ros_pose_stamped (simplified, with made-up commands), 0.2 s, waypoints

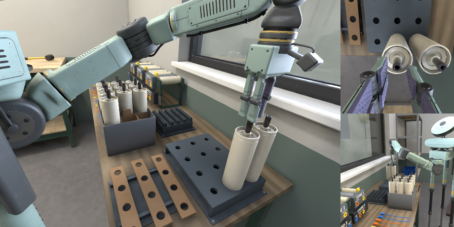R 387 -535 246, 0 0 -100, 64 -77 0, 28. Base. Camera -2 -407 403, 88 18 -44, 22 -97 5
pose: {position: {x: 0.3873, y: -0.5350, z: 0.2462}, orientation: {x: -0.941, y: -0.339, z: 0.001, w: 0.000}}
gripper: {position: 0.0276}
base: {forward: 0.0000, left: 0.0000, turn_left: 0.000}

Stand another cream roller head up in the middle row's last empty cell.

pose: {position: {x: 0.3881, y: -0.5345, z: 0.2262}, orientation: {x: -0.941, y: -0.339, z: 0.001, w: 0.000}}
base: {forward: 0.0000, left: 0.0002, turn_left: 0.000}
